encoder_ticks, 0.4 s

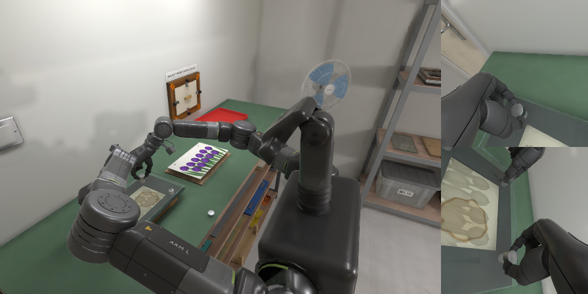R joints 102 25 -83 63 95 -61 -30, 677 -95 76, 19 -10 -98, 45 89 -1, 9, tips 17 30 124, 16 64 125, 7 45 63, -10 43 56, -22 42 51. L joints 122 11 -120 69 81 -76 110, 676 106 76, 13 -11 -98, -66 -75 0, 10, tips 15 -29 124, 15 -63 125, 6 -45 63, -10 -43 56, -22 -42 51. Torso joints 195. Base. Camera 46 434 652, 40 -77 -50, -88 -47 1
3205,2335,1102,2770,3131,1358,1706,9,17,30,124,16,64,125,7,45,63,-10,43,56,-22,42,51,3431,2175,683,2833,2973,1188,3297,10,15,-29,124,15,-63,125,6,-45,63,-10,-43,56,-22,-42,51,195,0,0,2048

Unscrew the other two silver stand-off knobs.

3173,2246,1213,2528,3287,1164,1187,0,17,35,123,17,59,124,7,45,63,-11,43,55,-21,41,51,3384,2059,691,2651,3021,999,3536,0,16,-34,123,16,-58,124,6,-44,63,-10,-43,56,-21,-42,51,195,0,0,2048
